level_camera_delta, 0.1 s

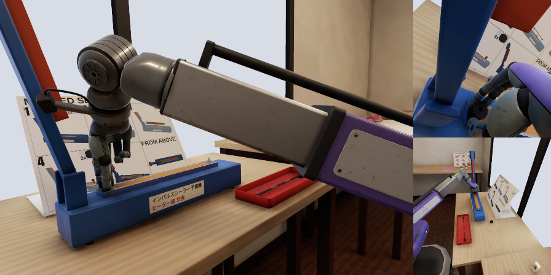R -197 141 486, 1 100 0, -43 0 90, 26, tips 14 27 121, 24 68 123, 6 68 122, -8 30 75, -18 31 67. Base. Camera 236, 0 13 99, 100 4 0

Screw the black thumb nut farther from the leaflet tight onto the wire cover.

R501500500500445500501t501500500i499500500m500501500r499501503l500501504 B500500500
